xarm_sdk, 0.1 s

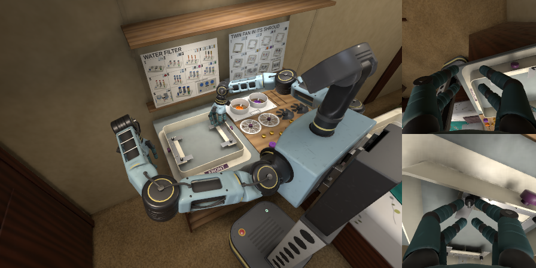R 577 -9 53, -3 24 -97, -99 -12 0, 16, tips 19 -15 131, 19 17 131, -19 12 130, -19 -11 130. L 453 445 177, -9 -15 -98, 86 -50 0, 33, tips 18 25 131, 19 -25 131, -19 -25 131, -19 25 131. Base. Camera -82 516 828, 59 -37 -72, -58 -81 -6
right.set_servo_cartesian([576.7, -8.5, 52.6, -179.9, 14.1, -82.9])
right.set_gripper_position(122)
right.move_thumb(18.5, -15.4, 131.4)
right.move_index(18.6, 16.9, 131.4)
right.move_middle(-18.6, 11.9, 129.5)
right.move_ring(-18.6, -11.4, 129.8)
left.set_servo_cartesian([452.6, 445.1, 177.4, -180.0, 10.2, 59.9])
left.set_gripper_position(251)
left.move_thumb(18.5, 24.7, 131.2)
left.move_index(18.6, -24.5, 130.9)
left.move_middle(-18.6, -24.8, 131.0)
left.move_ring(-18.6, 24.9, 131.1)
base.move(0.0, 0.0, 0.0)

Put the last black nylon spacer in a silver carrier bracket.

right.set_servo_cartesian([577.0, -8.3, 58.3, -179.9, 14.1, -83.2])
right.set_gripper_position(171)
right.move_thumb(18.5, -18.8, 130.5)
right.move_index(18.6, 19.3, 131.0)
right.move_middle(-18.6, 15.9, 129.5)
right.move_ring(-18.6, -17.0, 130.3)
left.set_servo_cartesian([452.7, 445.2, 177.3, -179.9, 10.2, 59.9])
left.set_gripper_position(248)
left.move_index(18.6, -24.6, 130.9)
left.move_middle(-18.6, -24.9, 131.0)
left.move_ring(-18.6, 24.9, 131.0)
base.move(0.2, 0.0, 0.0)
